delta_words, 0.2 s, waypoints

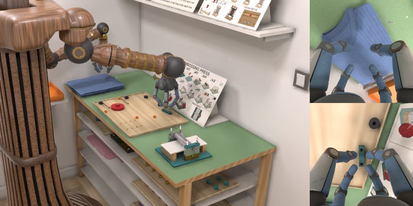R 78 970 2196, 0 100 0, 100 0 -8, 39, tips 0 -29 179, 29 1 179, 0 30 179, -29 0 178. L -340 894 2620, 0 100 0, 63 0 -78, 70, tips 0 45 179, 45 0 179, 0 -45 179, -45 0 179. Base. Camera 1030, 0 40 92, 100 -1 0

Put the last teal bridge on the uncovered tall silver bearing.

R right 1 down 35 near 2 close 1t500500500i500500500m500500500r500500500 L away 1 tipaway 0 close 1t500500500i500500500m500500500r500500500 B500500500
